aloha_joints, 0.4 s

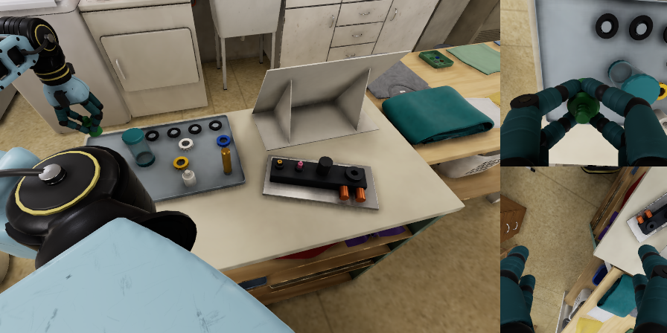R joints 138 7 -138 35 -33 110 108, 540 -179 488, 0 0 -100, 0 100 0, 112, tips 19 -66 131, 19 66 131, -19 66 131, -19 -66 131. L joints 91 129 -91 88 -91 89 -68, 131 691 169, 0 1 -100, 89 -45 0, 0, tips 21 5 128, 19 -10 129, -19 -9 129, -19 9 129. Torso joints 786. Base. Head 46 52. Camera 103 57 599, 43 44 -79, 72 -69 0
[1.591, 2.257, -1.587, 1.539, -1.591, 1.560, -1.188, 0.00, 0.021, 0.005, 0.128, 0.019, -0.010, 0.129, -0.019, -0.009, 0.129, -0.019, 0.009, 0.129, 2.404, 0.121, -2.414, 0.619, -0.578, 1.919, 1.879, 1.00, 0.019, -0.066, 0.131, 0.019, 0.066, 0.131, -0.019, 0.066, 0.131, -0.019, -0.066, 0.131, 0.786, 0.000, 0.000, 0.000, 0.806, 0.907]

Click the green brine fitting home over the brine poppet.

[1.584, 2.195, -1.555, 1.918, -1.570, 1.598, -0.595, 0.00, 0.018, -0.016, 0.115, 0.019, 0.025, 0.104, -0.019, 0.025, 0.105, -0.019, -0.025, 0.104, 2.401, 0.114, -2.413, 0.602, -0.578, 1.929, 1.875, 1.00, 0.019, -0.066, 0.131, 0.019, 0.066, 0.131, -0.019, 0.066, 0.131, -0.019, -0.066, 0.131, 0.784, 0.000, 0.000, 0.000, 0.804, 0.907]
